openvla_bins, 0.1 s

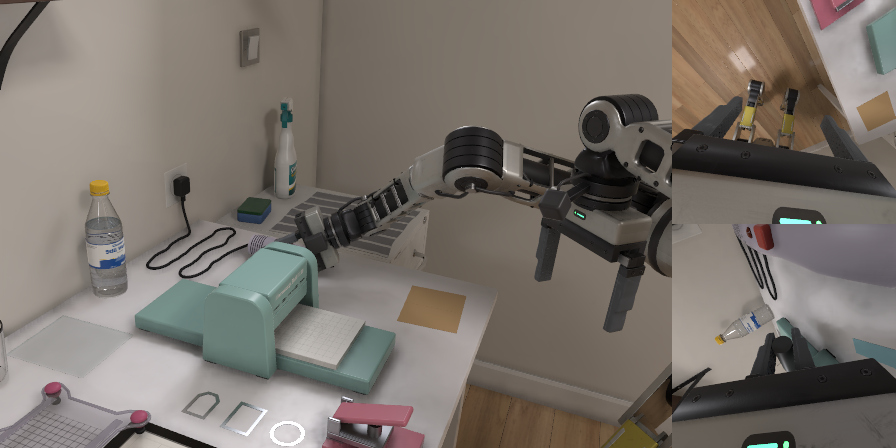R -125 63 1205, -93 36 9, 37 90 22, 22. L 288 84 752, -5 91 41, -38 -39 84, 110. Camera 616, 5 -91 -41

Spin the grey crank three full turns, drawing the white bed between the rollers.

140 137 126 128 128 128 39 128 128 128 128 128 128 255
